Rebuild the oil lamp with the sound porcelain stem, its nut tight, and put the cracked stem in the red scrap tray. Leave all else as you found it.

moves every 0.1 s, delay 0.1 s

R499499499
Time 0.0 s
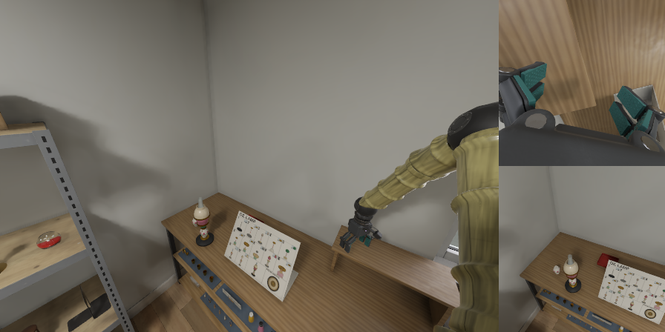C521 R631662404500600500405500470112e622510330 E483521

B503500502
B511500508
R499500501 B521500516
B531501524
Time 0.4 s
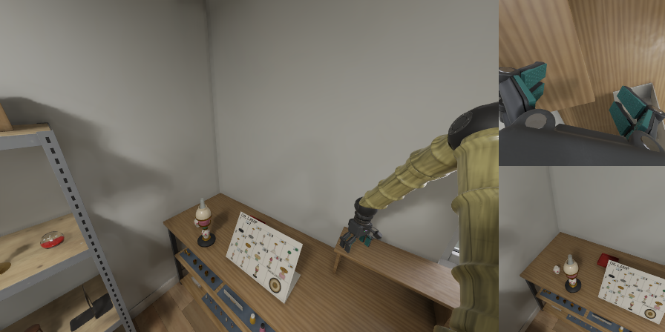C521 R630661405500600500405500470112e621511331 E483521

R497502504 B540501531
B549502536
B556502541
R496499501 B560502544
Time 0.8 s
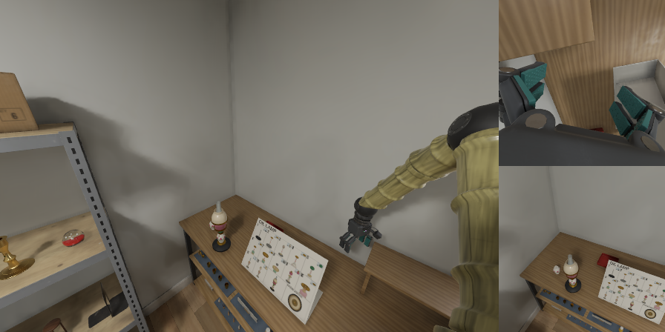C521 R630662404500600500405500470112e620510330 E483521

B563503546
B564503548
B564503547
B561503545
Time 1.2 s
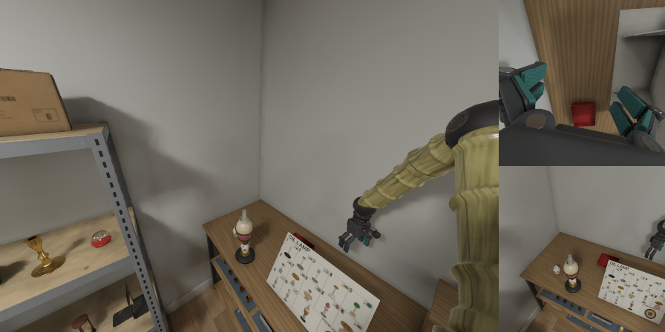C521 R627663403500600499405500470112e616509328 E483521

B557502542
B550502536
B543501532
R498497496 B534501525
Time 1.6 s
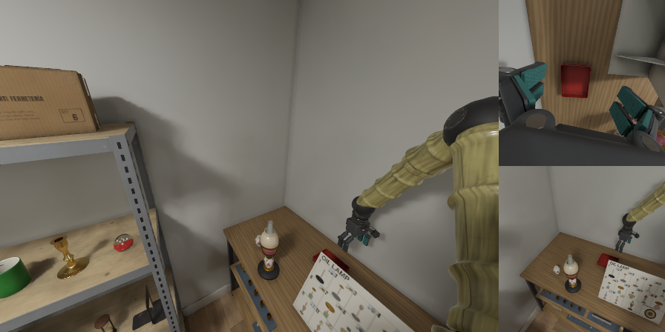C521 R626662403501600499405500470112e614508328 E483521

B524501518
R502500497 B512501509
hold
hold
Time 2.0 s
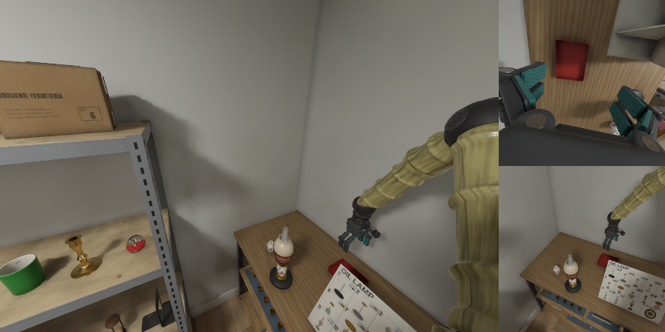C521 R630661403501600499405501469112e622509329 E483521

hold
hold
hold
hold
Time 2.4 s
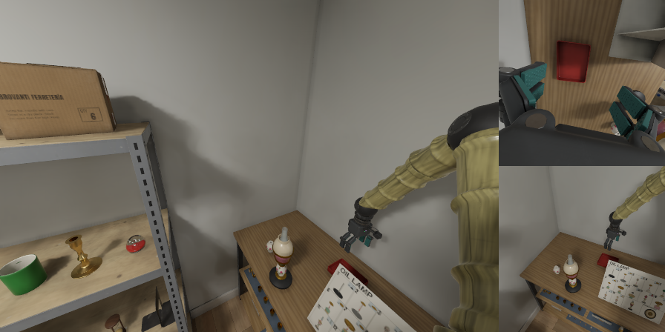C521 R629663403500600499405500470112e619510328 E483521

hold
hold
hold
hold
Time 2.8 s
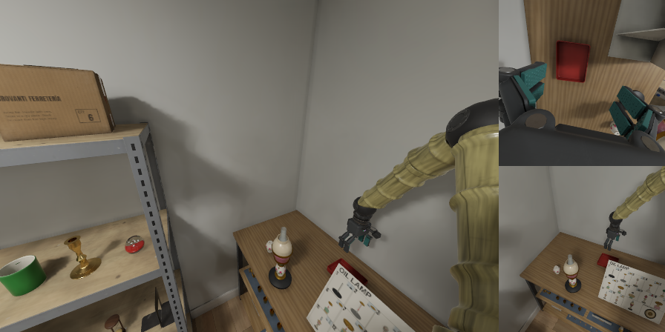C521 R628662403500600500405500470112e617509329 E483521

B500500500 E494509
E476532
R503502500 E453563
E433589
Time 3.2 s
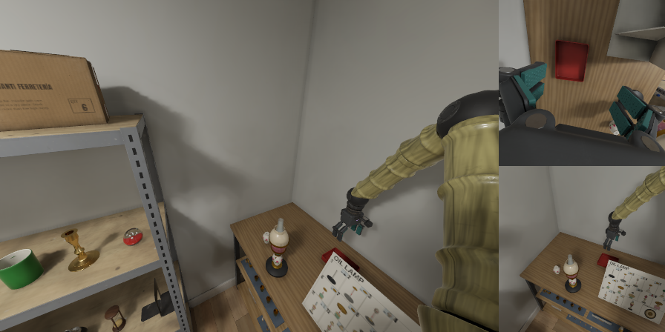C527 R615658415501600500408501462112e613507340 E478527

E428597
E438583
E461552
hold
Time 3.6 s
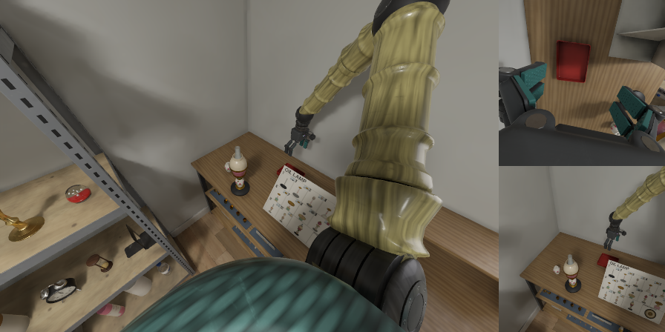C548 R559651442500600500421500438112e575499368 E463548

hold
hold
hold
hold
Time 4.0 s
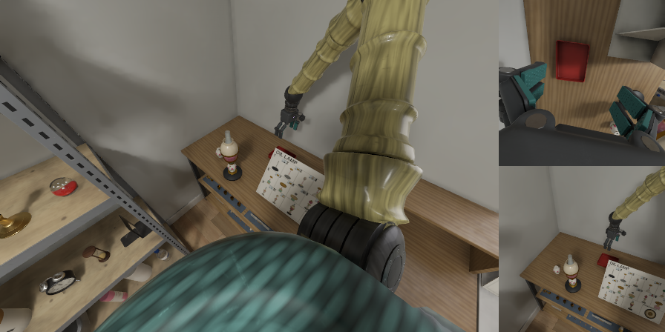C550 R554650444501600500423500436112e573498371 E461550

hold
R494495498500502500500
R483487495500504500500
R468478489500506500500
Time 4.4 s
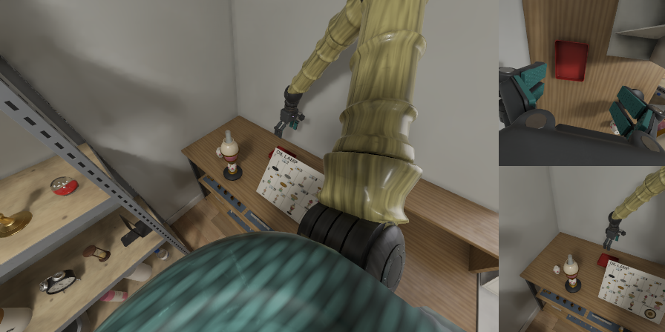C550 R549647442500600500420500440112e569496370 E461550

R456474484500507500464
R449473481500508500500
R448474481500508500500
R449476481500508500500
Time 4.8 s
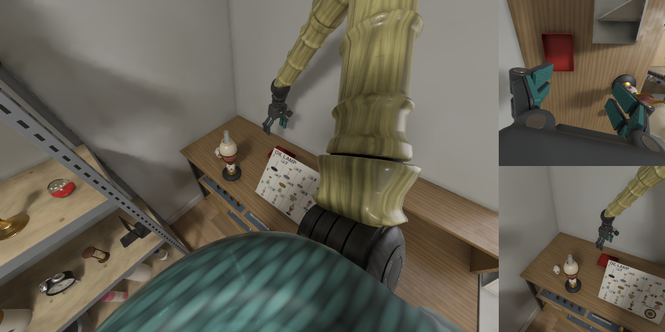C550 R530637435500600500414500449076e551484362 E461550

R450477483500509500500
R452479484500509500500
R454481486499508500500e474489490
R457483488499508501500e473489488
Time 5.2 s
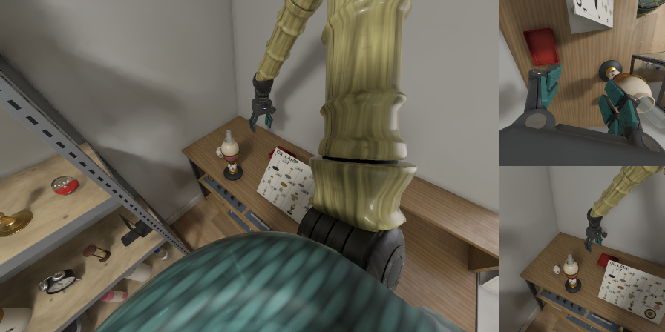C550 R511627430501600501408502460076e541477360 E461550

R456484488499509501500e470488485
R452481484500508501500e468488483
R447479481500508500500e466488482
R448480481500508500500e467491482
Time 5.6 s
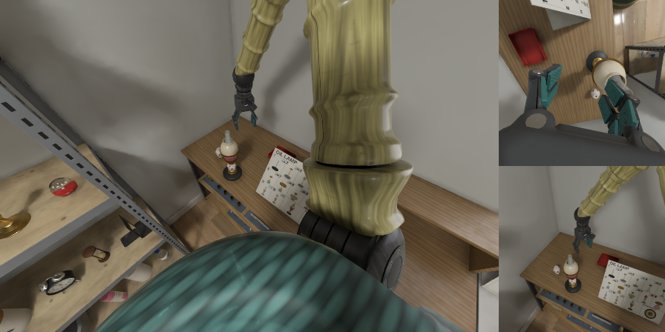C550 R487619422501600500403501474076e524471351 E461550

R452484484500508501500
R465492489499507501500
R478499494499504501500
R489506497
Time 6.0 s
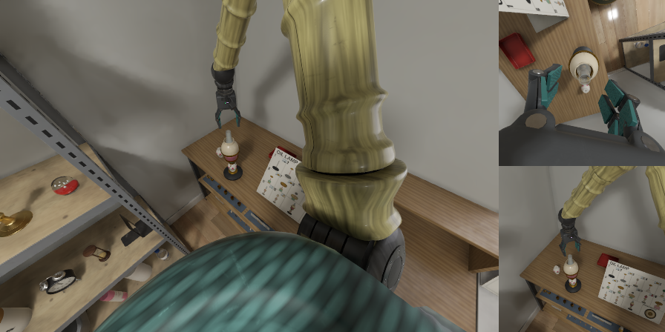C550 R474616417500600500402500482076e513470346 E461550

R496510498500501500500
R500507499
hold
R501500500
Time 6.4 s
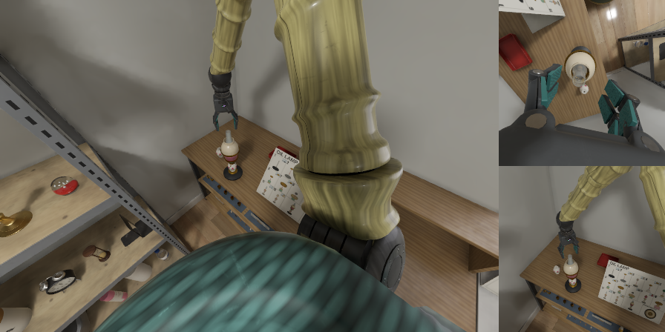C550 R473618417501600500401501483076e512471347 E461550

hold
R500501500
R500510503
R502521506
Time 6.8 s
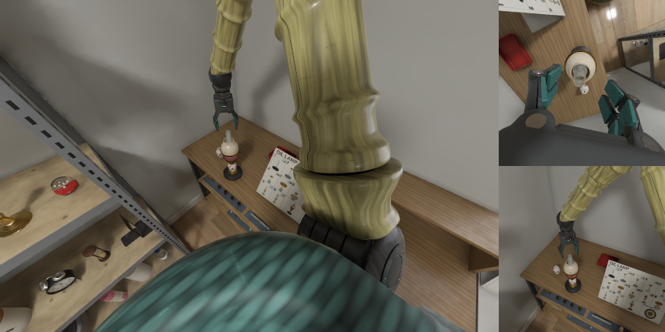C550 R474620418500600500402500483076e511472349 E461550

R502533505
R500539503
R500537500
R500529499
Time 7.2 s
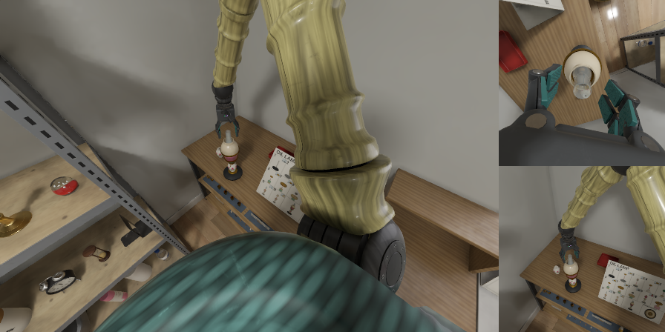C550 R474635419501600499402501483076e507481356 E461550

R500519499
R500512499
R500507499
R500504499
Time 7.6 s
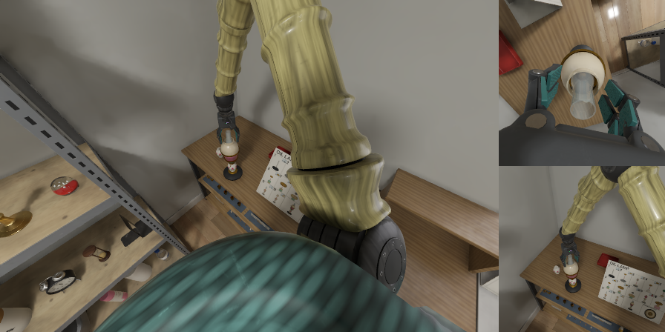C550 R474642419500600500402500483076e506485360 E461550

hold
R500500500
R500500500500500500473
hold
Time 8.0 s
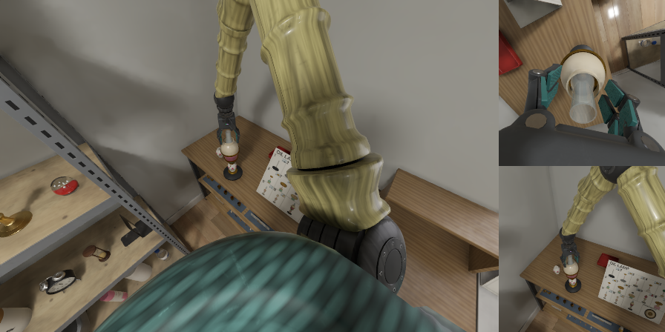C550 R474642419500600500402500483075e506485360 E461550

hold
hold
hold
hold
R499488499500500500492
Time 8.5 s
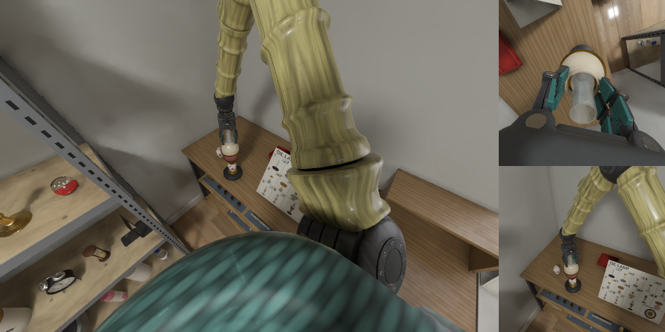C550 R474642419500600500402500483054e506485360 E461550

R499475499
R500459499
R500448499
R499443499
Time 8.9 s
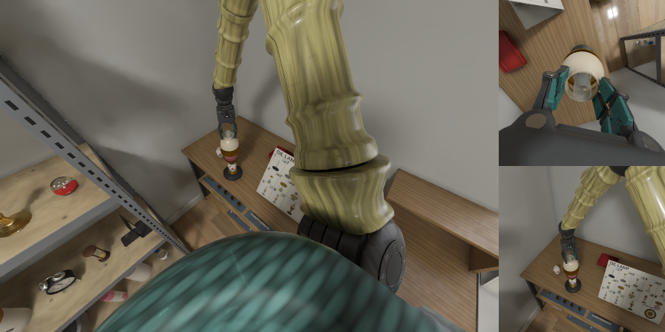C550 R474627419500600500401500483054e510476352 E461550

R500445501
R504450507500499500500
R509459514
R517475525e520498504
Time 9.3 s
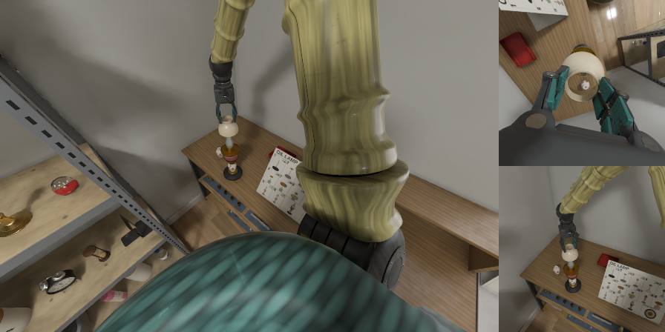C550 R476605422500600500402500482054e517467343 E461550

R523490535
R527506541
R528518542
R526526540
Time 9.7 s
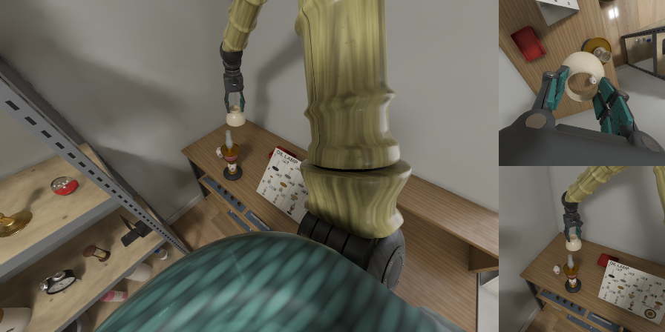C550 R487606438500600499402500482054e524473353 E461550

R525530538
R524534536
R523537534
R522540532
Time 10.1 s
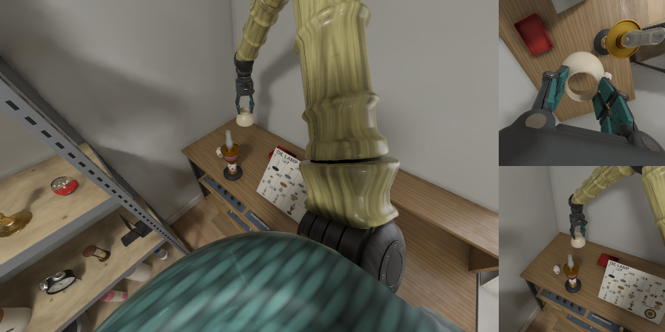C550 R498623456500600499402500482054e528487367 E461550

R520542530
R518543527
R517545526
R516546524
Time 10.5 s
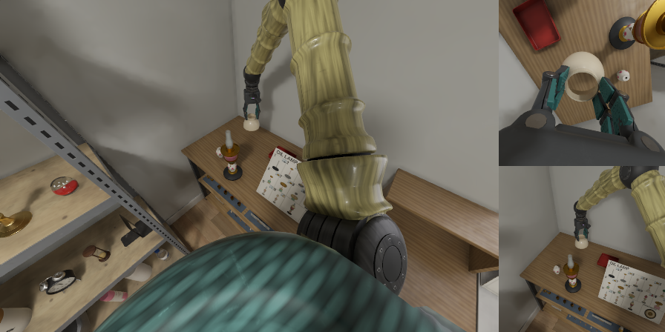C550 R506640468500600499402500482054e530504380 E461550

R515548522
R513550519
R511551517
R509552514
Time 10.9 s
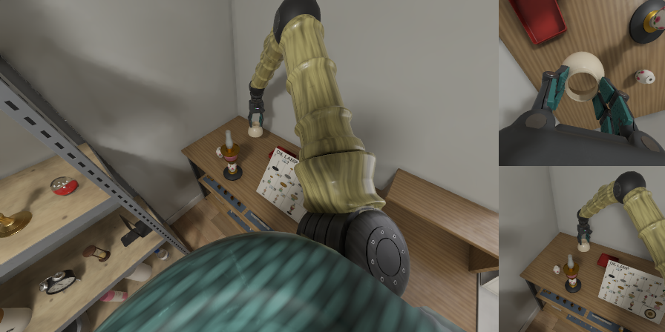C550 R512661477500600499402500482054e532524389 E461550

R507553512501501500500
R505553509
R503552506
R501543502
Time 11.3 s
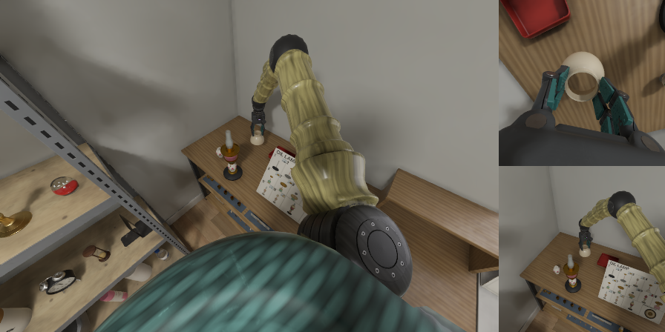C550 R515684481500600499402500483054e531545395 E461550

R500532500
R499521499
R499512499
R499506499501500500500
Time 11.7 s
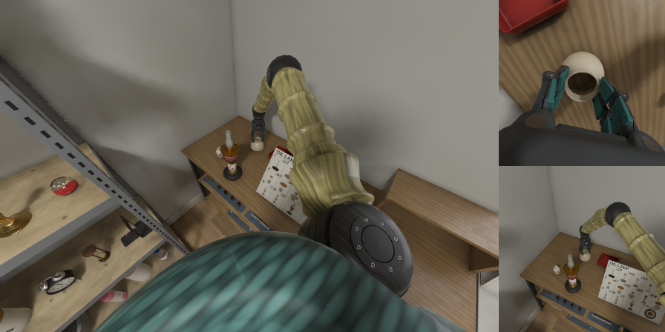C550 R515695482500600500402500483054e530554397 E461550

R499504499
hold
hold
R499500499500500500522
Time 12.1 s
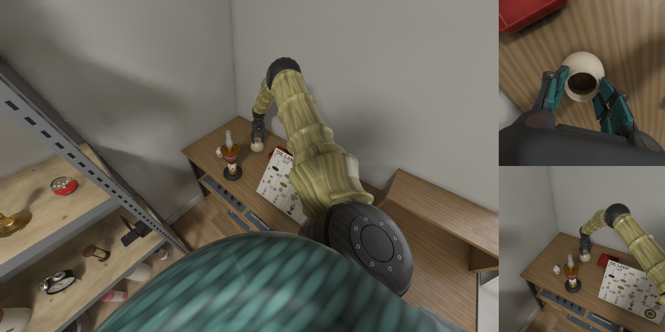C550 R515696482500600500402500483054e530554397 E461550

hold
hold
R500499499
R500497499
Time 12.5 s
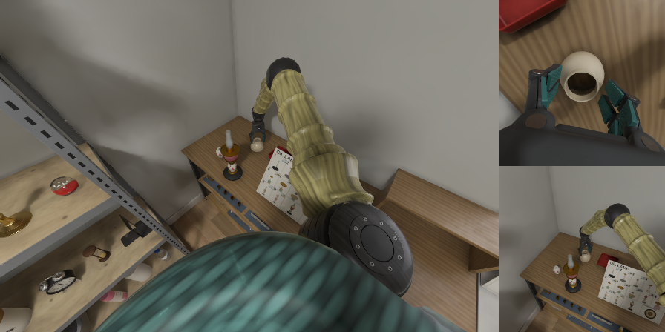C550 R515697482500600500402500483076e530555397 E461550

R499488498
R498476497e505478497
R496460494
R494450490
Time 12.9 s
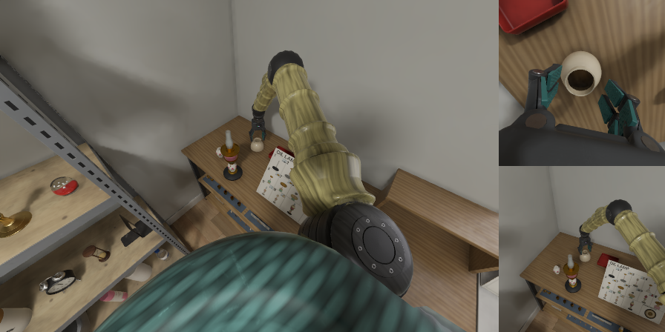C550 R514684480500600501402500483076e531545395 E461550

R489447485
R487448481499500500472
R484449478
R484451476
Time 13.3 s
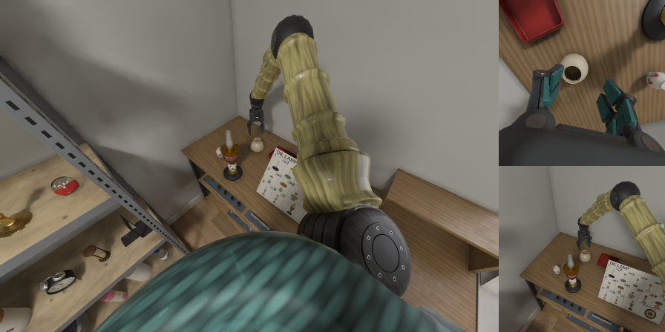C550 R508662472499600501402499483048e531523389 E461550

R482453473
R480455470
R478457469
R477458468
